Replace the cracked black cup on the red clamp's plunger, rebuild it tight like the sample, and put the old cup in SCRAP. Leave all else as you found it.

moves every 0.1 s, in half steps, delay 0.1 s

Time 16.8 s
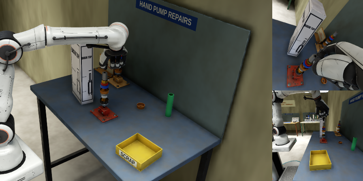C529 R482660582501600500492500600000t546613634i541656672m508557592r486552589l469552579e392603514

R498534499500524500500t500498500r500500497
R496550498500534500500r500500499
R496550498501536498500
R495542506499528497500
R492536523494516499500i496497502
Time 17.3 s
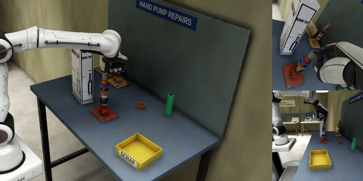C529 R481668582500600504516496599000t546611634i546659670m508557591r486553584l469554577e385601512

R485530533i495496502
R473502530
R465494515
R465496504499500497500i502500500
R466496493i504498501
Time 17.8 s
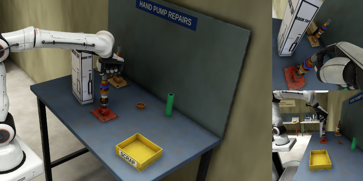C529 R476672588500600500521500598000t546611634i537659671m508557591r486553584l469554577e381601511

R468496483i504495502
R477498474i503492503
R489498466
R500498465i499492503
R512498468i498493503
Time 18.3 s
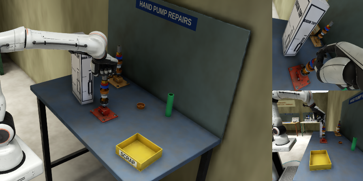C529 R470672584501600500520499598000t546611634i544657672m508557591r486553584l469554577e374600508

R522498477i497495502
R529498485
R532498497i496501500
R530498507
R523498517i498504499
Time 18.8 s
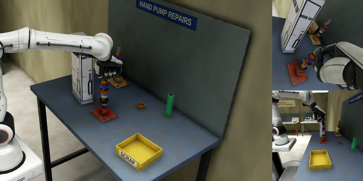C529 R476672580501600500520500598000t546611634i541649675m508557591r486553584l469554577e378601509

R513498525
R502498529i500504498
R491498529i501504498
R480498524i503506498
R471498515i504508497
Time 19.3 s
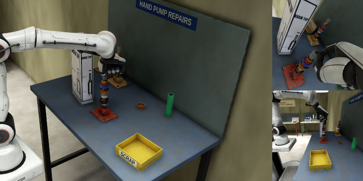C529 R479672586501600500521500598000t546611634i537652674m508557591r486553584l469554577e382601511

R464496506
R463496494i505501499
R471498482i505497501
R479498473
R491498467
